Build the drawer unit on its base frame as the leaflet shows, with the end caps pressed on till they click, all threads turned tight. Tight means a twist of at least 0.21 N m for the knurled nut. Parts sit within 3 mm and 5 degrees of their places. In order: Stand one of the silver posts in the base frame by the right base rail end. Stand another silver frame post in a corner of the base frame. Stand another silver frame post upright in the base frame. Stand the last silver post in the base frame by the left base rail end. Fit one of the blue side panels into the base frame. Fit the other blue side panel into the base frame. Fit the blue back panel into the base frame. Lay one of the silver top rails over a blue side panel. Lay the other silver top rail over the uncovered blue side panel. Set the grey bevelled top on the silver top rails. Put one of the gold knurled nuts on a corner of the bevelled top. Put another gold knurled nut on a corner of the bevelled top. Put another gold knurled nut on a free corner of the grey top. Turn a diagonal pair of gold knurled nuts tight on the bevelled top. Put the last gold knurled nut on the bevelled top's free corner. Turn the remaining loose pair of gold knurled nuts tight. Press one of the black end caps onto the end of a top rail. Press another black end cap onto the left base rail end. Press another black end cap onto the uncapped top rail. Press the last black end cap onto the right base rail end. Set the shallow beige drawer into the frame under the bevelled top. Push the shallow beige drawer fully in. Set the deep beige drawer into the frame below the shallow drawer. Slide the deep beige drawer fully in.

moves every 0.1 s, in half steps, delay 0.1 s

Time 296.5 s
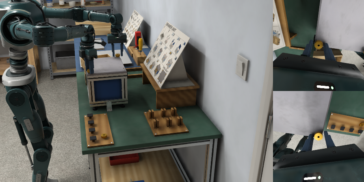C524 R438647651501600502564501424037e402582584 L470649716500600501403501477037e410594761

R500502500498376499500e502498501 L500502500500384500500
R500500500498376499500 L500502500500384500500
R500500500500376500500 L500500500500382500500
R500500500500374500500e500498500 L498500499500382500500e499502502
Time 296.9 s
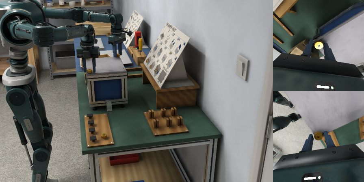C524 R438647651501600501600498502037e402582585 L470649716500600501452501412037e410595761

R501500498500376500500 L500500500500384500500
R500500500500376500500 L500498500500384500500
R500500500500374500500 L500500500500384500500
R500500500498374499500e502496501 L500500500498384499500e500504504
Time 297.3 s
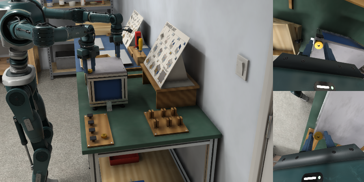C524 R438647651501600502561498579037e402583584 L470649716500600501533501406037e410596761

R500500500498376499500 L500500500500384500500
R500500500500376500500 L499500502500382500500
R500500500500374500500 L498502499500384500500e500504500
R500500500500374500500e500500500 L500500500500384500500
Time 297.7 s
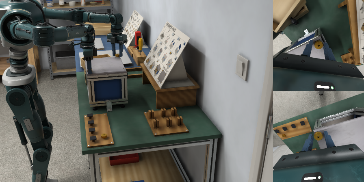C524 R438647651501600501477499597037e402583585 L470649716500600501592501461037e410597760

R500500500500382500500 L502498501500382500500
R500500500500424500500 L500500500500382500500
R500500500500470500500 L500502500500390500500
L501500498500430500500
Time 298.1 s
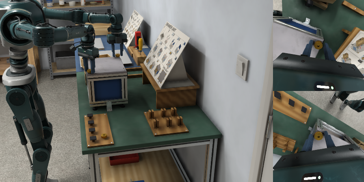C524 R438647651502600501421500561037e402583584 L470649716500600501591500542037e410598760

L500500500500472500500
hold
hold
R500500500500514500486 L500500500501516498486
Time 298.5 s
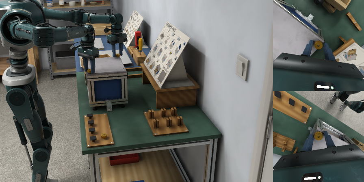C524 R438647651502600501421500561037e402583584 L470649716500600501580500560037e409599760

R500500500500534500500 L500500500501534498500
R500500500500570500500e502494504 L500500500500570500500
R500500500500602500500 L502500501500602500500e504490500
R500500500500618500500 L500500500500620500500
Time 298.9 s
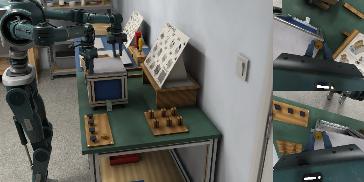C524 R438647651501600501447500585028e402583585 L470649716500600501596499529027e409599760

R500500500500624500500 L500500500500624500500
R500500500500624500500e500498500 L500500500502624501500
R500500500500622500500 L500500500502624501500
R500500500500622500500 L499500502502624501500e502488501
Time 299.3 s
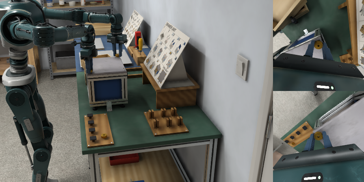C524 R438647651501600501531499595027e402583585 L470649716501600501583500445027e410598761

R500500500500622500500 L499500502500622500500
R500500500501624498500 L499500502500622500500
R500500500501624498500e497494498 L499500502502624501500
R500500500500622500500 L499500502502624501500
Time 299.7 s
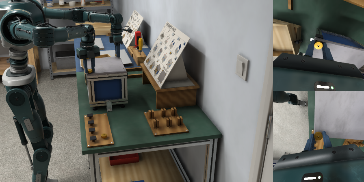C524 R438647651501600501593498538027e402583585 L470649716501600501511501401027e410596761

R500500500500622500500 L499500502502624501500e500490500
R500500500500624500500 L499500502502622501500
R500500500500624500500 L498500503502622501500
R500500500500622500500 L498500503502622501500
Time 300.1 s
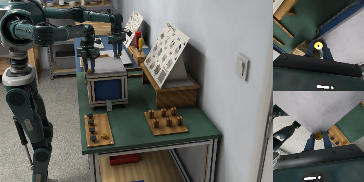C524 R438647651501600501588499453027e402582585 L470649716500600500431501428027e410595761

R500500500500622500500 L500500504503624499500
R500500500501622498500e498496499 L501500503503624499500e500490500
R500500500501624498500 L501500503501624498500
R500500500500624500500 L501500503500622500500
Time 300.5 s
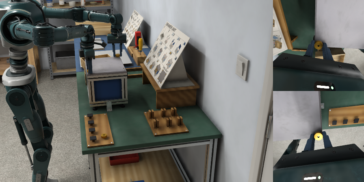C524 R438647651502600501521501402027e402583585 L470649716500600501400500508027e410594761

R500500500502622501500 L501500503502622501500
R500500500500622500500e500494500 L501500503503622499500
R500500500500622500500 L501500503501622498500
R500500500500622500500 L501500503500622500500e501490503
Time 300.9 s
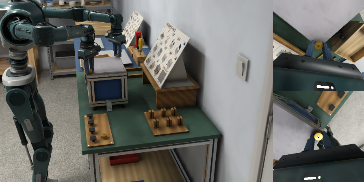C524 R438647651502600501438502422027e402582585 L470649716500600501442499582027e410594761

R500500500500622500500 L501500503500624500500
R500500500500622500500 L502500501500624500500
R500500500500614500500 L502500501500614500500
R500500500500574500500 L502500501501574498500
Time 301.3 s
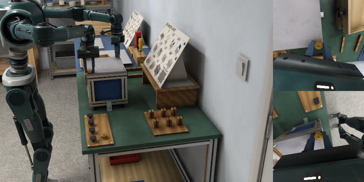C524 R438647651501600501400501497027e402582585 L470649716500600501526499597027e410593761

R500500500500530500500e500494500
L502500501500506500500
hold
hold
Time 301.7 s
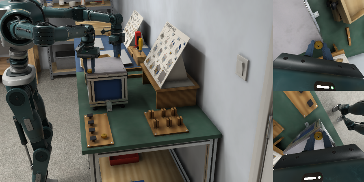C524 R438647651501600501402501520027e402582585 L470649716500600501547499588027e410593761

R500500500500450500510 L502500501500452500510
R500500500500400500500 L502500501500406500500
R500500500500376500500 L502500501500384500500e499498502
R500500500500376500500e498496499 L502500501500382500500
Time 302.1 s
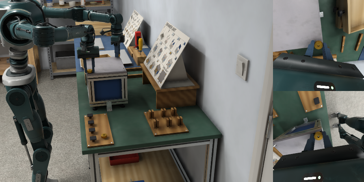C524 R438647651501600501403502476027e402582585 L470649716500600501508499600027e410594761

R500500500500374500500 L502500501500380500500
R500500500500374500500 L498500499500384500500
R500500500500374500500 L498500499500384500500
R500502500500374500500e500496500 L500500500500382500500e500500500
